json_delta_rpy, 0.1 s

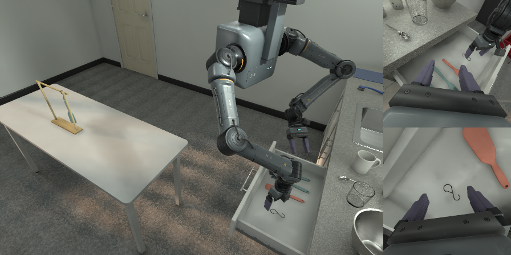R 435 -201 66, 0 0 -100, 25 97 0, 94. L 378 51 222, 66 -48 -57, -59 -81 0, 60. Base. Camera 662 -939 1050, -60 51 -62, 65 76 1

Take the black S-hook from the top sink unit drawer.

{"right": {"position": {"x": 0.1, "y": -0.2, "z": -3.1}, "rotation": {"roll": 0.2, "pitch": -0.1, "yaw": 0.0}}}
